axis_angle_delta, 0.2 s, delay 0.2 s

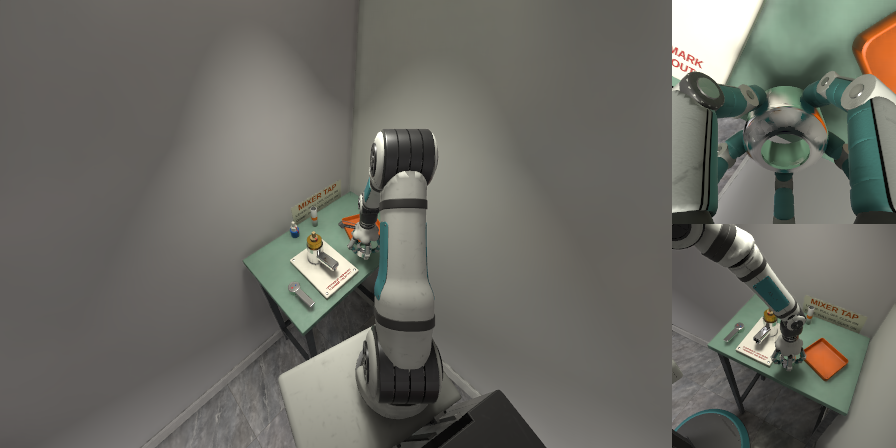R 506 -223 78, -1 0 -100, -8 -100 0, 59, tips 0 -36 145, 36 -12 146, 22 31 146, -22 31 146, -35 -11 146. Base. Head -26 47. Camera 14 150 887, 61 -30 -74, -44 -90 0

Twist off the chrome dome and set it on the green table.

position: 0.0 0.0 -5.4; rotation: 0.00 -0.11 -0.99 3.0; gripper: 4.4; thumb: 0.0 3.2 -1.8; index: -4.3 1.5 -2.8; middle: -2.5 -3.8 -2.7; ring: 2.6 -3.7 -2.8; little: 4.3 1.3 -2.9
base: 0.0 0.0 0.0
